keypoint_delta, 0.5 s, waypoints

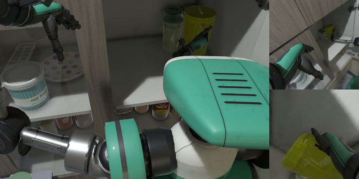R 341 576 1126, 16 -29 94, 97 -12 -20, 0, tips 64 97 79, 22 48 72, 5 50 68, -12 48 65, -29 45 60. L -177 297 532, 27 95 18, -18 24 -95, 96, tips 15 12 123, 21 -106 124, 4 -106 125, -13 -107 122, -28 -104 102. Camera 1884, -1 66 75, 100 1 0

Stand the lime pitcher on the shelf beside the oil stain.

R500490480500500500500500500t500498501i500500497m500500496r500500497l500500500 L501500501498500500499501500
